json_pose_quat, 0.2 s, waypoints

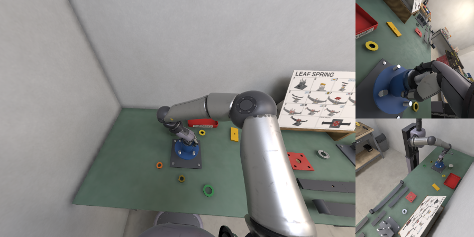R 435 -19 128, 0 0 -100, -24 -97 1, 50, tips 13 9 105, 20 72 105, 4 70 105, -9 35 48. Base. Head 4 49. Camera 131 5 646, 66 5 -75, 7 -100 0
{"arm": {"position": [0.435, -0.019, 0.128], "rotation": [0.003, 0.993, -0.122, -0.001], "gripper": 0.050, "thumb": [0.013, 0.009, 0.105], "index": [0.020, 0.072, 0.105], "middle": [0.004, 0.070, 0.105], "ring": [-0.009, 0.035, 0.048]}, "base": [0.000, 0.000, 0.000], "head": [0.075, 0.849]}

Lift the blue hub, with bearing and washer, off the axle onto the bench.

{"arm": {"position": [0.434, -0.020, 0.156], "rotation": [0.001, 0.993, -0.122, 0.001], "gripper": 0.035, "thumb": [0.019, 0.059, 0.083], "index": [0.018, 0.042, 0.099], "middle": [0.004, 0.043, 0.096], "ring": [-0.009, 0.036, 0.047]}, "base": [0.000, 0.001, 0.000]}
